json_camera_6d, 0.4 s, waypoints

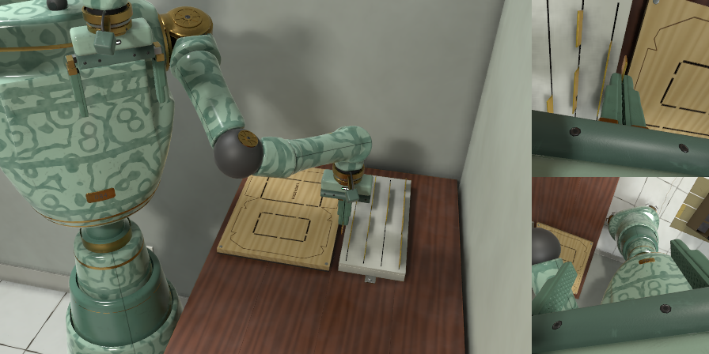R -225 -120 917, 0 81 59, -93 22 -30, 110. L 183 98 1368, 1 81 59, -97 -13 20, 1. Base. Camera 961, 0 -80 -59
{"right": {"position": [-0.225, -0.120, 0.917], "rotation": [0.373, 0.549, -0.748, -0.928, 0.223, -0.299], "gripper": 0.110}, "left": {"position": [0.183, 0.098, 1.368], "rotation": [-0.237, 0.572, -0.785, -0.972, -0.133, 0.196], "gripper": 0.001}, "base": [0.000, 0.000, 0.000]}

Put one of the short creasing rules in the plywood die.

{"right": {"position": [-0.225, -0.120, 0.918], "rotation": [0.373, 0.547, -0.750, -0.928, 0.225, -0.298], "gripper": 0.110}, "left": {"position": [0.108, 0.098, 1.397], "rotation": [-0.237, 0.573, -0.785, -0.972, -0.139, 0.192], "gripper": 0.000}, "base": [0.000, 0.000, 0.000]}
